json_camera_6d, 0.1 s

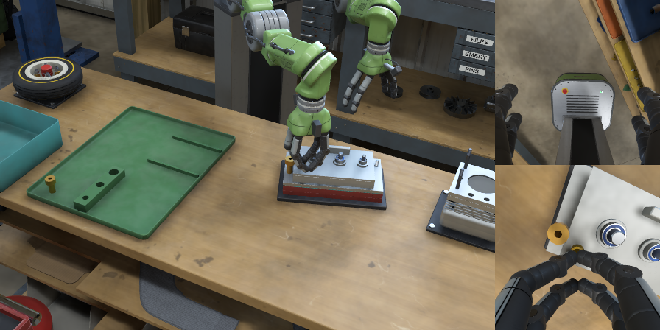R 134 -7 1489, -2 80 60, 96 -16 24, 0, tips 18 -6 147, 18 6 147, -18 7 147, -18 -5 147. L 347 -189 1826, -2 80 60, -84 31 -45, 126, tips 18 74 147, 18 -74 147, -18 -74 147, -18 74 147. Base. Camera 984, 2 -80 -60
{"right": {"position": [0.134, -0.007, 1.489], "rotation": [-0.290, -0.576, 0.764, 0.957, -0.158, 0.244], "gripper": 0.000, "thumb": [0.018, -0.006, 0.147], "index": [0.018, 0.006, 0.147], "middle": [-0.018, 0.007, 0.147], "ring": [-0.018, -0.005, 0.147]}, "left": {"position": [0.347, -0.189, 1.826], "rotation": [0.542, 0.510, -0.667, -0.840, 0.311, -0.445], "gripper": 0.126, "thumb": [0.018, 0.074, 0.147], "index": [0.018, -0.074, 0.147], "middle": [-0.018, -0.074, 0.147], "ring": [-0.018, 0.074, 0.147]}, "base": [0.000, 0.000, 0.000]}

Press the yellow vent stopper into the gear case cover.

{"right": {"position": [0.134, -0.003, 1.492], "rotation": [-0.290, -0.575, 0.765, 0.957, -0.158, 0.245], "gripper": 0.000, "thumb": [0.018, -0.002, 0.145], "index": [0.018, 0.000, 0.144], "middle": [-0.018, 0.001, 0.144], "ring": [-0.018, 0.001, 0.144]}, "left": {"position": [0.347, -0.189, 1.826], "rotation": [0.542, 0.511, -0.667, -0.840, 0.311, -0.445], "gripper": 0.126, "thumb": [0.018, 0.074, 0.147], "index": [0.018, -0.074, 0.147], "middle": [-0.018, -0.074, 0.147], "ring": [-0.018, 0.074, 0.147]}, "base": [0.000, 0.000, 0.000]}
